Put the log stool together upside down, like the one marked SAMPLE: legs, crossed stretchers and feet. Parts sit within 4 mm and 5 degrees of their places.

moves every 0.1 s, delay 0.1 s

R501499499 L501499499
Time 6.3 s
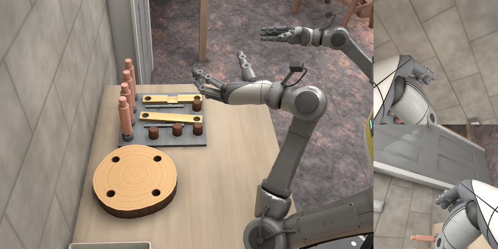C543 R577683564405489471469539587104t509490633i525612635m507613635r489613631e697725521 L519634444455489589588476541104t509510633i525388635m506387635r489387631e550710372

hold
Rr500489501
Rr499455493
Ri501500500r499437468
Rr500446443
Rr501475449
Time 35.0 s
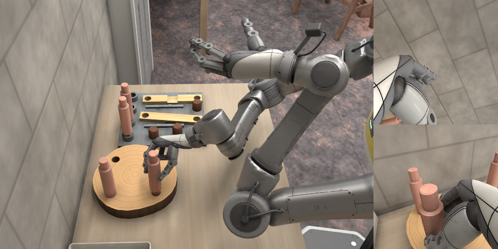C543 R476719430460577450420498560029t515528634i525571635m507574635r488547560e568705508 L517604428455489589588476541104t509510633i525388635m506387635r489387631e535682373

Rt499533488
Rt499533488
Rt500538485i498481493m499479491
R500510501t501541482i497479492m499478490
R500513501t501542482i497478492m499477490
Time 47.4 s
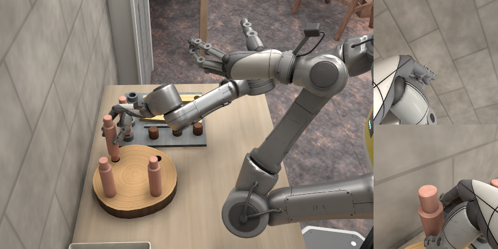C543 R439717464451577458435501576029t515526634i526570635m506573635r489546560e559691508 L517604429455489589588475541104t509510633i525388635m506387635r489387631e535682373

R502511501t501531489
R501510501500500499500t501531490
Rt501531490i497485495
Rt501531490
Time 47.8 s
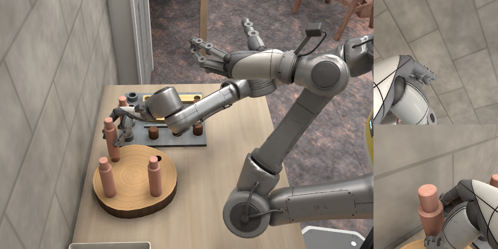C543 R440719464451576458435500576028t515526633i526570635m507573635r489546560e559693507 L517604428455489589588476541104t509510633i525388635m506387635r489387631e535683373

R501507500t501531490
Rt502536487i497482494m499481492
R501510500t503540484i497480493m499479491
R501512500t503541483i497480492
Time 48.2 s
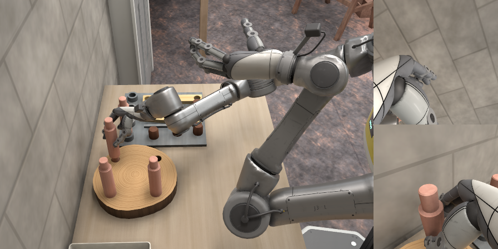C543 R440720464451576458435500576028t515526633i526569635m507573635r489546560e559693507 L517604428455489589588475541104t509510633i525388635m506387635r489387631e535683373

R501513500t503541483
R501512500t503541483
Rt503541483
Rt503541483m497478491
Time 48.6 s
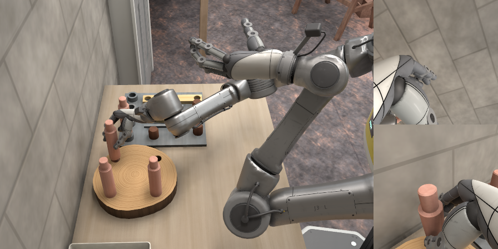C543 R440722464451577458435501576028t515527633i527569635m508573635r489546560e560694506 L517604428455489589588475541104t509510633i525388635m506387635r489387631e535683373

Rt503541483
Rt503541483
R500507500t503541483
R501512500t503541483m500478490
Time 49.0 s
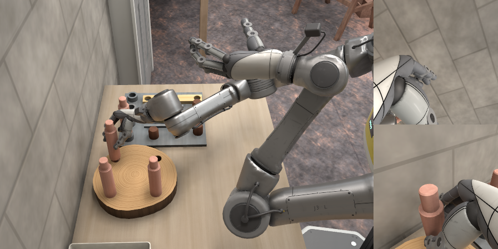C543 R440722464451577458435501576028t515527633i527569635m506573635r489546560e560694506 L517604429455489589588475541104t509510633i525388635m506387635r489387631e535683373

R501516500t503541483
R501517500t503541483
R500516500t503541483
Rt503541483
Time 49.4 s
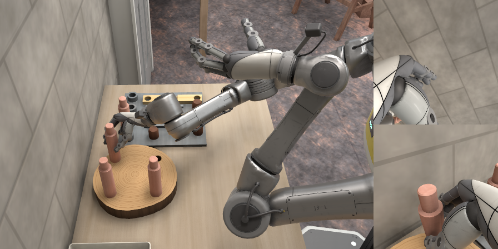C543 R439726464451576458435500576028t515527633i527569635m508572635r489546560e560695505 L517604428455489589588475541104t509510633i525388635m506387635r489387631e535683373

Rt505541483m498479491
Rt505541483
Rt505541483
Rt505541483
R501504501t505541483
R501500501500500500500t503532489i497485495m499484494e499498502
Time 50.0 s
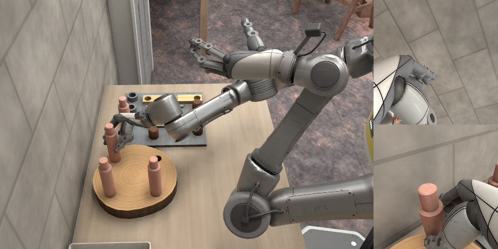C543 R439726464451576458435500576027t515527633i527569635m507572635r489546560e560695505 L517604428455489589588475541104t509510633i525388635m506387635r489387631e535683373

R502499500t501511498i499495499m500494499e499498502
R502499501t500500499i500501500m501500500
Rt500500499m500501500
R503497501t500500499i500501500
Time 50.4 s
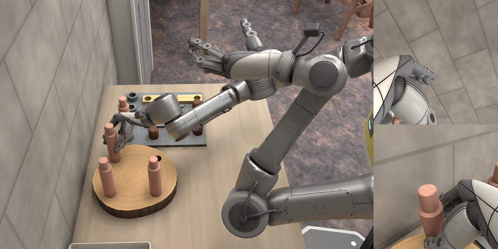C543 R439726464451576458435500576031t514524633i527570635m507573635r489546560e560695506 L516604429455489589588475541104t509510633i525388635m506387635r489387631e535682373

R507491504i500501500m500501500
R512484509t500499500i500502499m500502499
R516477512t499495501i499507500m500507500r500499503
R520471513t499493501i499512500m500510501r500499506
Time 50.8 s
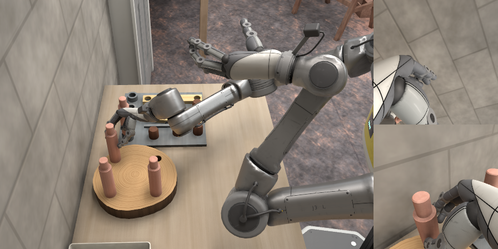C543 R443721467451577458435500576035t514523633i527573635m507575635r489546560e561695510 L516604429455489589588475541104t509510633i525388635m506387635r489387631e535682374

R525465515499501501500t499493501i499512501m500510501r500499507e507493527
R528462517499502501500i499507500m500505500r500499506
R530464524r500499505
R529469531499501500500r500499504
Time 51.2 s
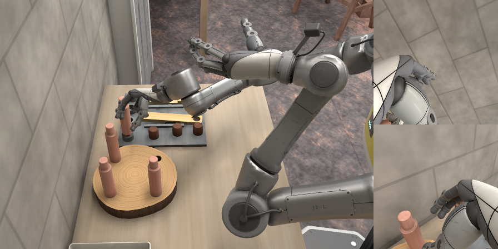C543 R455704476449575458437500577053t513516634i526586635m507585635r489544569e567693526 L517604429455489589588475541104t509510633i525388635m506387635r489387631e535682373

R523479540499502501500e519495534
R516491546e521495533
R507504547499502501500e520500525
R499516543e517504516
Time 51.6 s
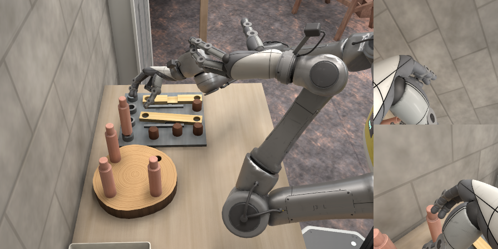C543 R462699492447574459438500579054t513515634i526586635m507585635r489544571e574691537 L517604429455489589588475541104t509510633i525388635m506387635r489387631e535682373

R491525531e509507505
R486528518500502501500e501509495
R485527505
R487520496
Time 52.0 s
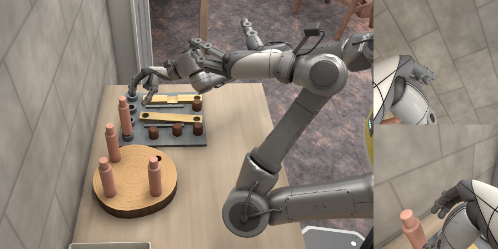C543 R457710504446573459440500580054t513515634i526586635m507585635r489544571e579694541 L517604429455489589588475541104t509510633i525388635m506387635r489387631e535682373

R493510495
hold
hold
hold
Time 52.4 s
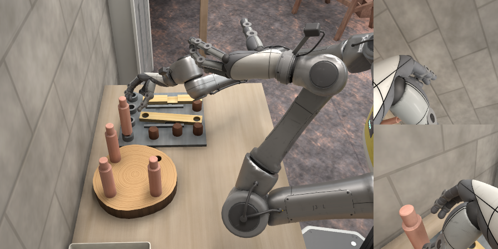C543 R454715504445573460441500580054t513515634i526586635m507585635r489544571e578696538 L517604429455489589588475541104t509510633i525388635m506387635r489387631e535682374

R501499498
hold
R501499498
R501499497
